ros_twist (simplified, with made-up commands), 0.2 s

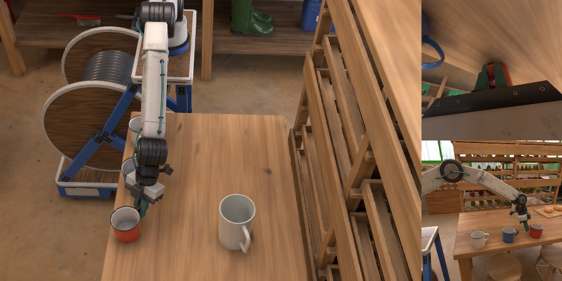R 203 -877 806, -20 -28 -94, 83 -56 0, 13. Camera 394 -1706 2012, 2 69 -73, 100 1 3

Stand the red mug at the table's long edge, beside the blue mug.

twist: {linear: {x: 0.002, y: 0.000, z: -0.015}, angular: {x: 0.00, y: 0.00, z: 0.00}}
gripper: {position: 0.035}
